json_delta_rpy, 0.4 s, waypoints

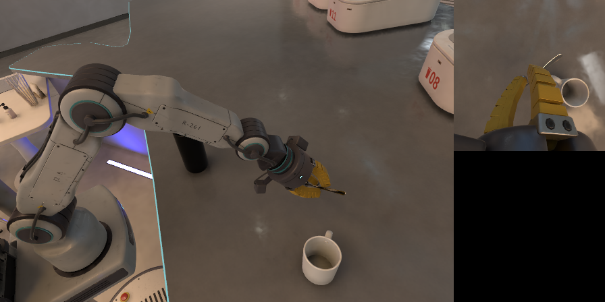R 627 -248 160, 57 -25 -78, -17 -97 19, 11. Camera 301 -509 686, 28 67 -69, 85 -50 -14

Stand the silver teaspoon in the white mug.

{"arm": {"position": {"x": -45.6, "y": -98.4, "z": 18.4}, "rotation": {"roll": -23.5, "pitch": 0.1, "yaw": 10.0}, "grip": 0.08}}
